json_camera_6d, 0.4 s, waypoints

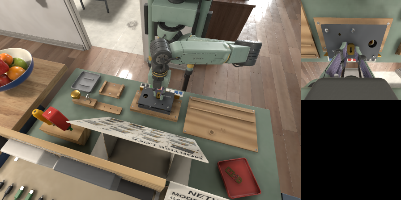R 40 -30 734, 2 54 84, -96 -22 17, 20. Base. Camera 687, -2 -54 -84
{"arm": {"position": [0.040, -0.030, 0.734], "rotation": [-0.277, 0.811, -0.515, -0.960, -0.221, 0.169], "gripper": 0.020}, "base": [0.000, 0.000, 0.000]}

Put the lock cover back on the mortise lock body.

{"arm": {"position": [0.040, -0.025, 0.741], "rotation": [-0.277, 0.810, -0.516, -0.960, -0.222, 0.168], "gripper": 0.009}, "base": [0.000, 0.000, 0.000]}
